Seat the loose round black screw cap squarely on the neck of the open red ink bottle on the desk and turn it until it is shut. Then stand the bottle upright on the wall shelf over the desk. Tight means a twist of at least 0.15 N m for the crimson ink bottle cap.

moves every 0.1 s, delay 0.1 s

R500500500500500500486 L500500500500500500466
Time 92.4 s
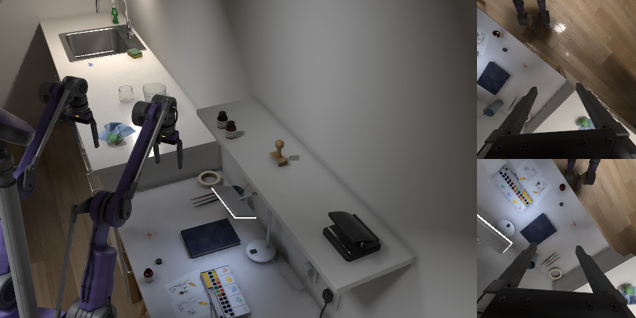C536 R439755589500600500406500534080e409731503 L356754619500600500406500534080e326733534

R499503498500501501500 L503503498500498500500
R499507494499504503500 L507508494500496500500
R498515488498508506500 L515515487500493500500
R496523482497512509500 L523523481500488500500
R495527478497514510500 L529529477500485500500
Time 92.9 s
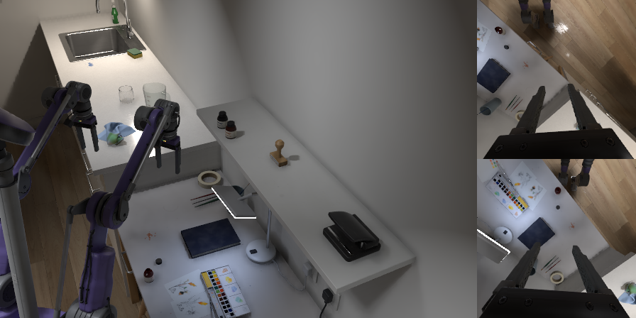C536 R438762584492600498410493544066e407727495 L362761614500600500403500523046e325727525

R495529477497515511500 L531532475500484500500
R495529477496515512500 L532533475500483500500
R495529478496515512500 L532532475500483500500
R495529479496515512500 L532532475500483499500
R495529478496515511500 L531532475500483499500
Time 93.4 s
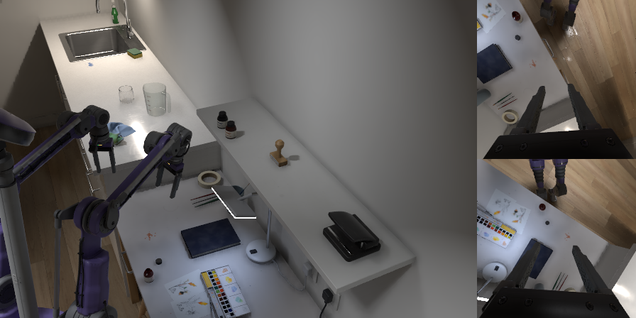C536 R435778572470595498429479568066e404722483 L379778600500600501400500491046e322723514

R495529478496515511500 L531533475499483500500
R495529479496515512500 L532533475499484500500
R496528479496515512500 L533532475500484499500
R496528479496515511500 L532532475500483499500
R495528479496515511500 L531532475499483500500
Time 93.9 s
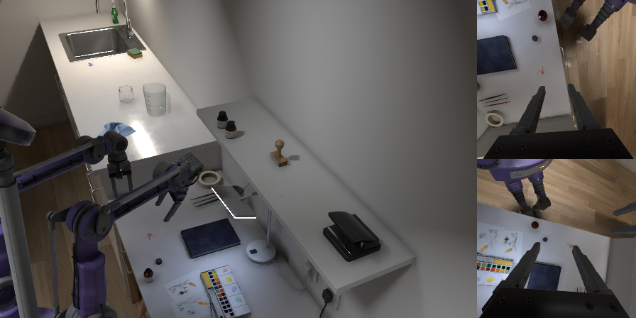C536 R432793560450587503457472586066e401720477 L396796586500600501408500461046e324722512

R495529479496515512500 L531533475499483500500
R496529479496515512500 L532533475500483500500
R496528480496515511500 L531533476500483499500
R496528480496515511500 L530535476500484499500
R497528480496515511500 L528537478500484500500
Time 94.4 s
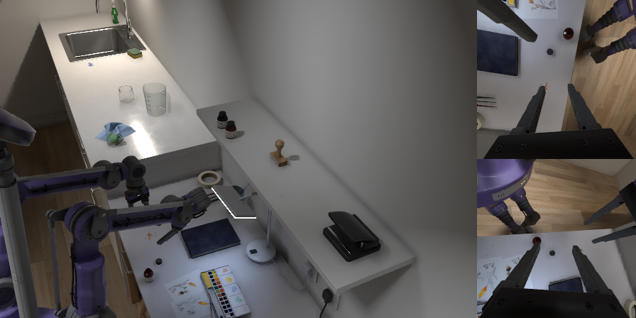C536 R430809549435574515490472595066e401720476 L413815573500600500425500434046e331725514

R497528480496515511500 L526539480499483500500
R497528480497515511500 L523542482499483500500
R497527482497514511500 L517541486500485500500
R497524483497513510500 L512536490500487499500
R498519487497510507500 L507529495500491499500
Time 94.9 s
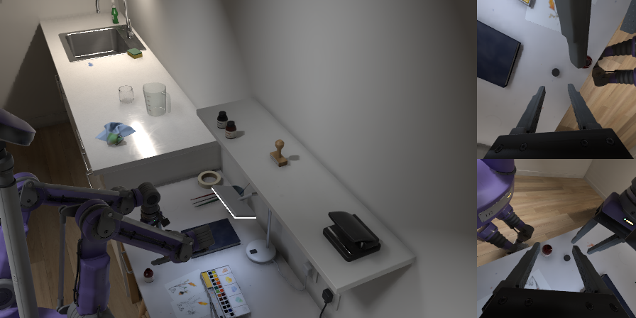C536 R428824539427561530522479595066e408722480 L424836564500600500447500415046e342730519

R498513491498507505500 L503521498500496500500
R499508494498504503500 L501513499
R500505497499502502500 L500507499
L500504500
R500501499
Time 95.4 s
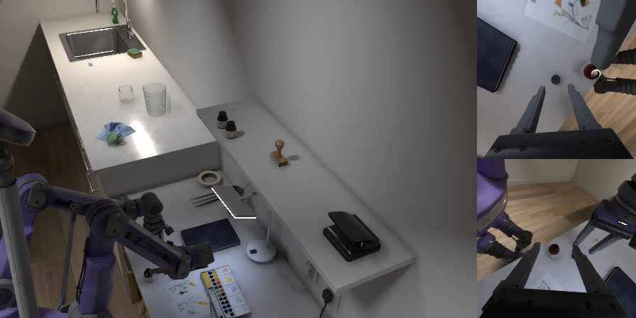C536 R427828536426557535530482594066e412723482 L424843563500600500450500414046e346732520

hold
L500500500
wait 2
R499504501499502502500 L500506500
R498509502498504505500 L500513500
R497516504497507508500 L501521501
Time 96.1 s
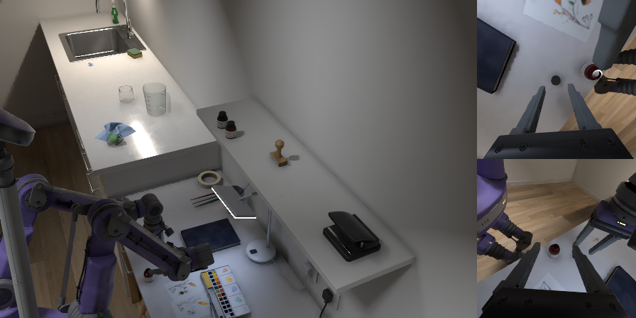C536 R427830536425555536533484593066e415724484 L424846563500600500450500414046e347733521

R496521505497509511500 L501526501
R495522504497509512500 L501523501
R495520503497508510500 L500517500
R496515503497506508500 L500511500
R497510503498504506500 L500506500500500500460
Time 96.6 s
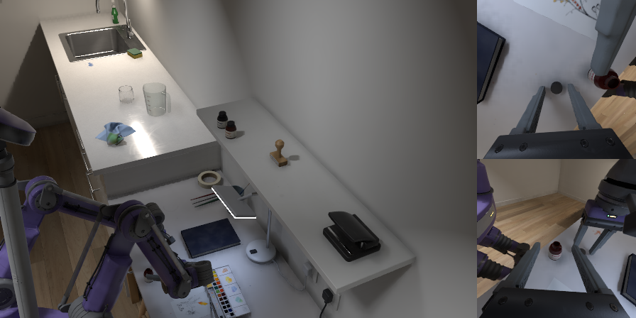C536 R424840539422543545549497587066e431734493 L425857563500600500450500414046e352737524

R498506502499502503500 L500503500500500500460
R499504501499502502500 L500501500500500500460
R500502500 L500500500500500500461
R500501500500500500500
R500500500
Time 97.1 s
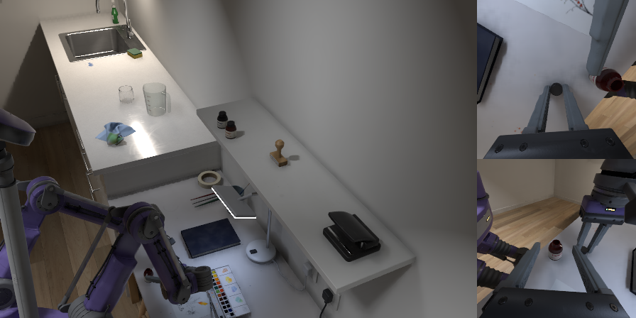C536 R424842539421541547551500586066e434737494 L425857563500600500450500414024e352738524

R500500500
hold
hold
R497507502500497500500 L500494500500498500500
R494514504500495500500 L500488500500496500500
R490520506500492500500 L500482500500492500500
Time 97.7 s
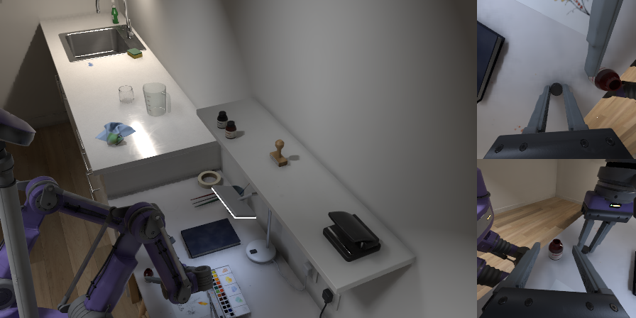C536 R423845540420541544548500588066e436739497 L425855564500600500452500412024e351737523

R487522507500491500500 L499479499500489500500
R486520507500491500500 L499479498500488500500
R487515506500493500500 L499481497500488500500
R490509504 L499484495500489500500
R494505502500499500460 L498487493500490500500
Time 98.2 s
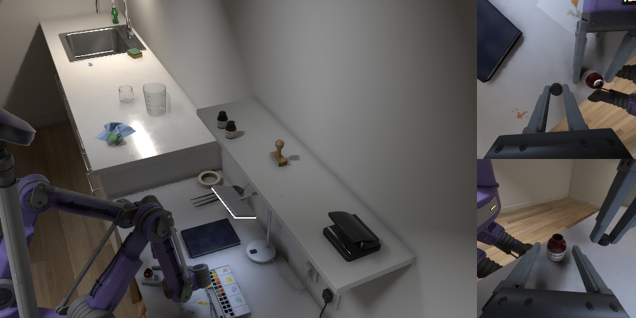C536 R416854543414540533536500593066e439747505 L424844562500600500472500404024e346732520

R498502501500500500460 L497489490500491500500
R500501501500500500460 L496490488500491500500
R500500500 L496493486500490500500
R500500500500500499460 L495495484500489500500
R500500500500500499462 L494497480500487500500
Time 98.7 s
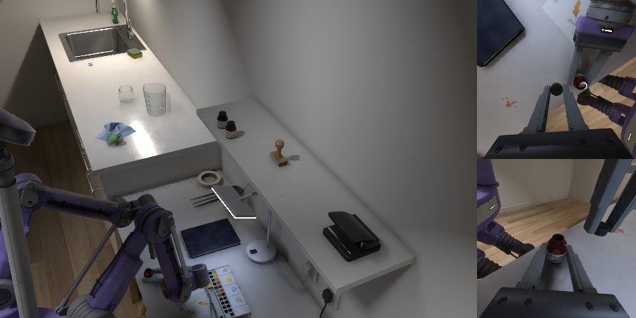C536 R415855544415541532535500594037e439747506 L422840555500600500490500400024e341729516

L493499478500485500500
L493500477499486500500
L494502479499487500500
L495503484500490500500
L497504489500493500500
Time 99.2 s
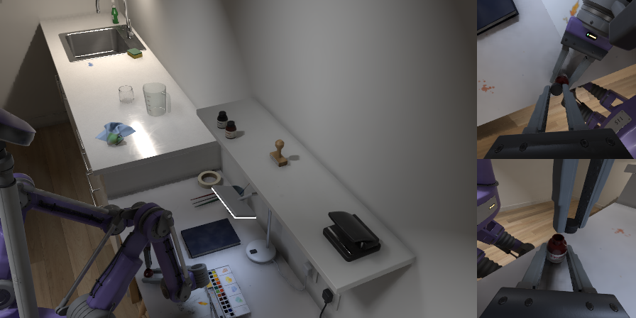C536 R415855544415541532535500594037e439747506 L419840544500600500514500401024e337726513

L498505493
L499505496
hold
hold
L501501500
hold
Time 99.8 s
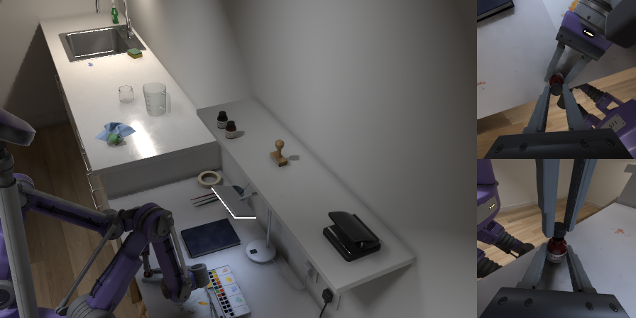C536 R415855544415541532535500594037e439747506 L418842542500600500517500402024e338726512

hold
hold
L501503500
L501506500
L501507500
L500506500
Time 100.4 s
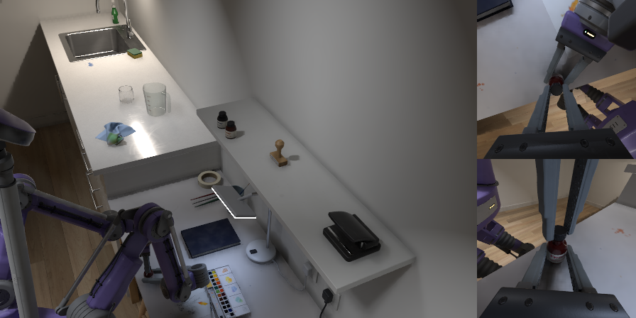C536 R415855544415541532535500594037e439747506 L419844542500600500517500402024e339727513

L500504500
L500502500500503500500
L500501500500523500500
L500502500500544500500
L500502500500554500500
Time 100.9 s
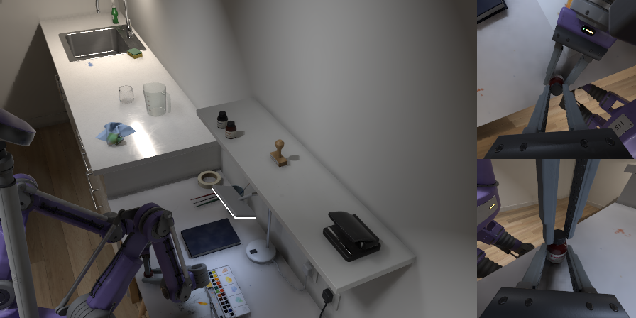C536 R415855544415541532535500594037e439747506 L419845542500600500495500400024e340727513

L500502500500556500500
L500502500500556500500
R500500500500500500500 L500502500500556500500
L500502500500557500500
L500502501500557501500
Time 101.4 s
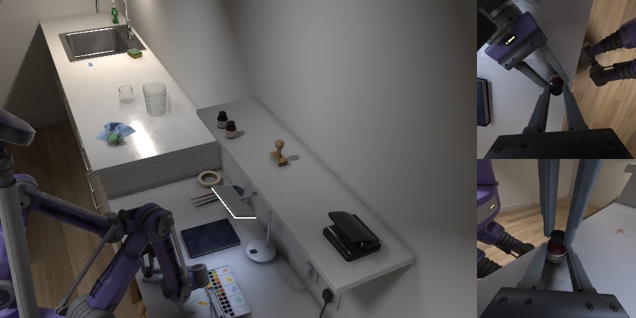C536 R415855544415541532535500593037e439747506 L419845542501600500412500453024e340727513

L500502501500556501500
L501502501500556500500
L501502501500556500500
L501502501500557500500
L501502500500557500500
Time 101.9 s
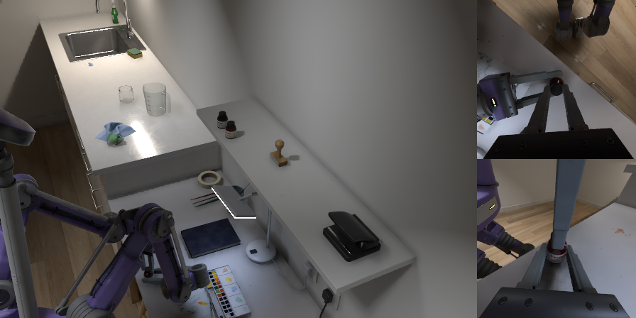C536 R415855544414540532536500593037e439748506 L419845542500600500415500552024e340727513

L501502500500556500500
L501502500500556500500
L501502500500557500500
L501502500500557500500
L501502500500556500500
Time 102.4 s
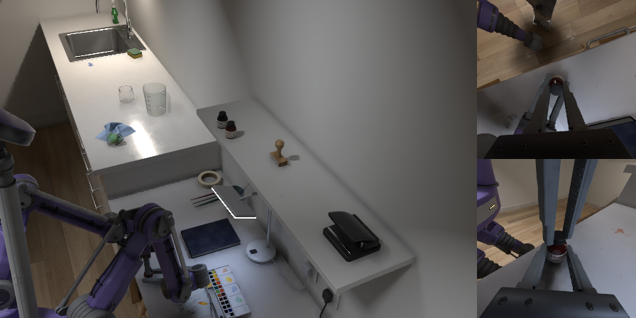C536 R415855544414540533536500593037e439748506 L419846542500600500503500600024e340727513

L501502500500556500500
L501502500500557500500
L501502500500557500500
L501502500500556499500
L501502500500556499500
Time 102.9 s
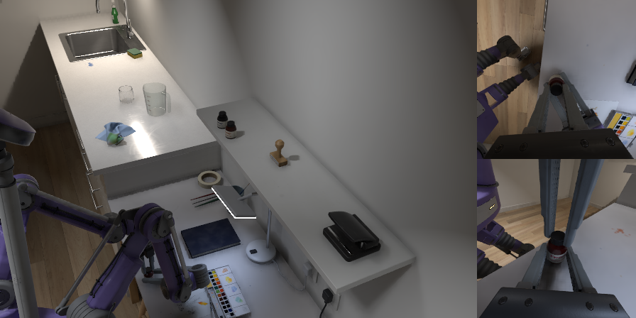C536 R415855544414540533536500593037e439748506 L419846543500600500588500548024e340727514

L500502500500557500500
L501502500500557500500
L500502500500556500500
L500502500500556500500
L500502500500553500500
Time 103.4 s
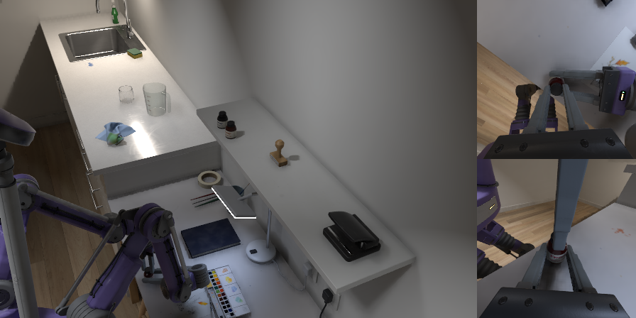C536 R415855544415541533536500593037e439747506 L419846543500600500586500449024e340727514

L500502500500533500500
L500502500500512500500
hold
hold
L500500500
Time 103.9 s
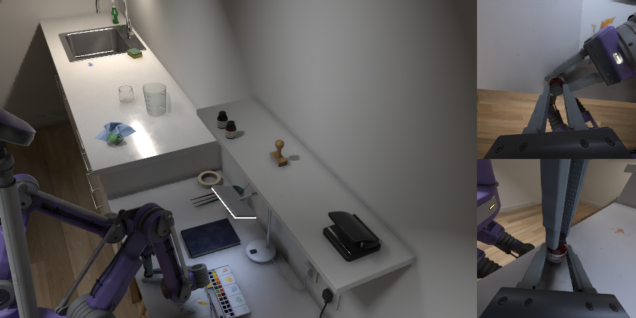C536 R415855544415541532535500593037e439747506 L419846542500600500560500420024e340727514

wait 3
L500500500500500500514
L500500500500500500511
hold
hold
L500500500500499500500
L500501500500482500500
L500502500500460500500
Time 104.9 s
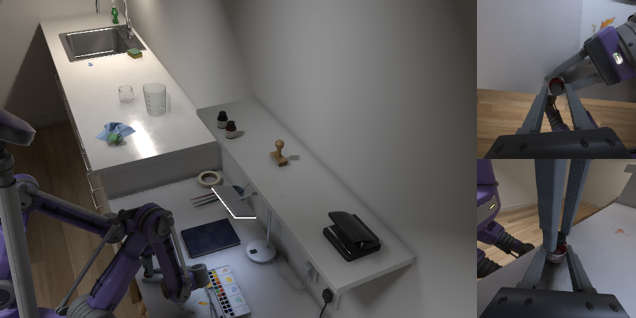C536 R415855544415541532535500594037e439747506 L419846542500600500563500422035e340727514

L500501500500447500500
L500500500500444500500
L500500500500444500500
L500501500500444500500
L500501500500445500500
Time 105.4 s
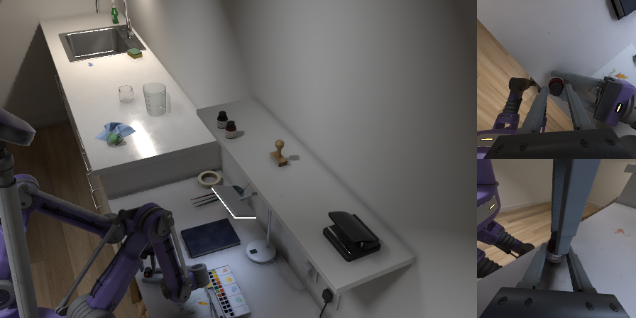C536 R415855544415541532535500594037e439747506 L419846542500600500600500509035e341728514

L500500500500445500500
L500500500500444500500
L500500500500444500500
L500500500500444500500
L500500500500446500465
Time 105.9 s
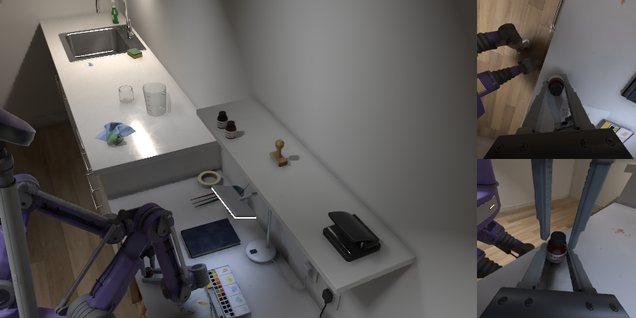C536 R415855544415541532535500594037e439747506 L419847543500600500543500590035e341727514

L500500500500462500500
L500500500500482500500
hold
L500500500500503500500
L500500500500522500500
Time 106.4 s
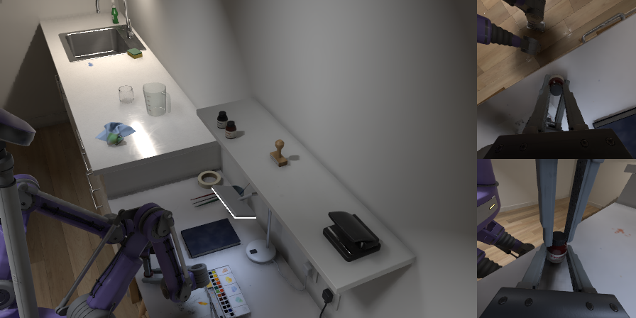C536 R415855544415541532535500594037e439747506 L419847542500600500499500600024e341727514

L500500500500542500500
L500500500500553500500
L500500500500556500500
L500500500500556500500
L500500500500556500500
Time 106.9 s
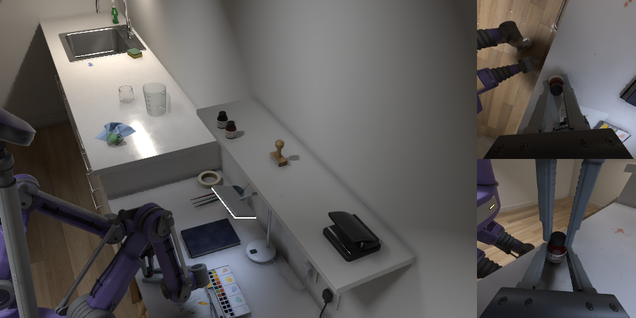C536 R415855544415541532536500593037e439747506 L419847542500600500573500568024e341728514

L500500500500556500500
L500500500500556500500
L500500501500555500500
L500500501500555500500
L500500500500556500500
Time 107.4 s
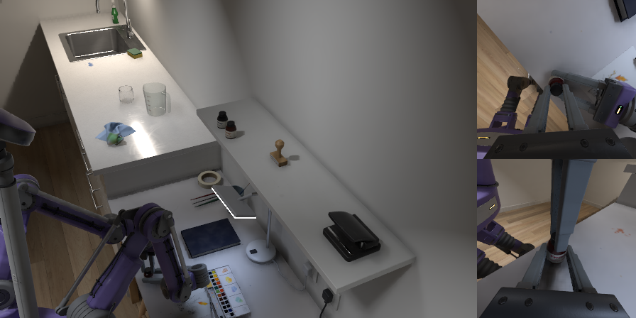C536 R415855544415541533536500593037e439747506 L419847542500600500593500462024e341728514

L500500500501555500500
L501500500500539500500
L501500500500517500500
hold
hold
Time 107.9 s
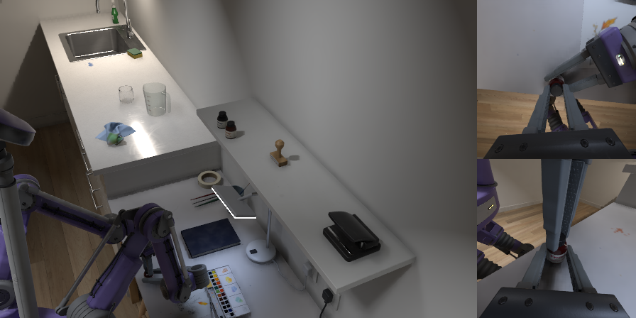C536 R415855544415541533537500593037e439747506 L419847543500600500560500420024e341728514

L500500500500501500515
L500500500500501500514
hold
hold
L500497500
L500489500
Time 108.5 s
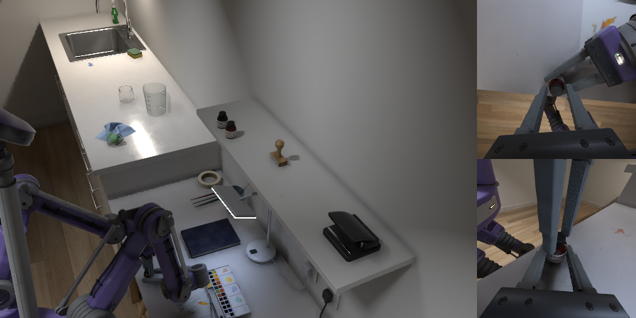C536 R415855544415541532535500594037e439747506 L419847543500600500560500420038e341728514

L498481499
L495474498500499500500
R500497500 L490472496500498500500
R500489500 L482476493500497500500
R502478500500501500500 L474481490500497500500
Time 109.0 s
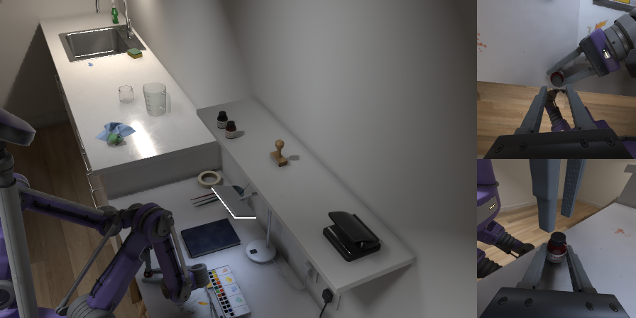C536 R415854544415541532535500594037e437746505 L416835541500600500561500421038e330723509

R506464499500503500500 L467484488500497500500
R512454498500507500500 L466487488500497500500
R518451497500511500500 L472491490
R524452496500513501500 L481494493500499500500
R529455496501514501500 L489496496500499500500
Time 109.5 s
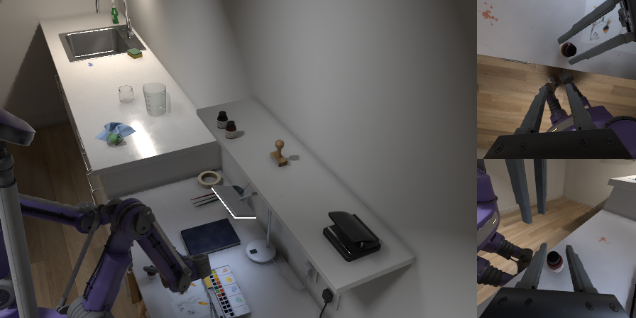C536 R423830542420541544548500587023e422728489 L399828536501600500565500424038e314719502

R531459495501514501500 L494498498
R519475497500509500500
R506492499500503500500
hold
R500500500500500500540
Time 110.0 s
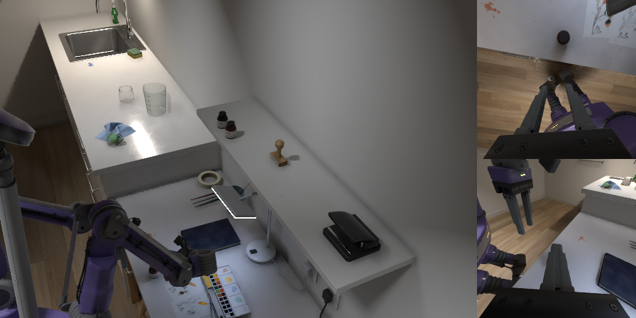C536 R431818541427541554559500581000e414724481 L397827535501600500565500424038e312719501

R500502500500499500540
R499506501500499500540
R498512503500497500540
R497519504500495500540
R496526505500493500527
